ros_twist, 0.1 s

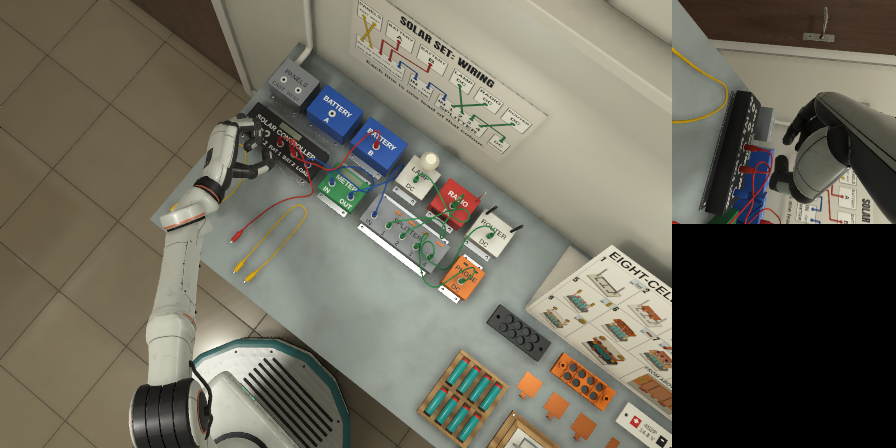R 620 476 115, 80 -30 -52, 42 90 12, 9, tips 24 45 155, 25 89 157, 9 61 105, -14 58 94, -31 56 84. Base. Camera 441 90 1404, 12 11 -99, 72 -70 1

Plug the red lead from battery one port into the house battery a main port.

twist: {linear: {x: -0.087, y: -0.048, z: 0.007}, angular: {x: 0.25, y: 0.49, z: 0.33}}
gripper: {position: 0.010}
thumb: {thumb_x: 0.000, thumb_y: 0.000, thumb_z: 0.000}
index: {index_x: 0.000, index_y: 0.000, index_z: 0.000}
middle: {middle_x: 0.000, middle_y: 0.000, middle_z: 0.000}
ring: {ring_x: 0.000, ring_y: 0.000, ring_z: 0.000}
little: {little_x: 0.000, little_y: 0.000, little_z: 0.000}
cmd_vel: {linear: {x: 0.000, y: 0.000}, angular: {z: 0.00}}
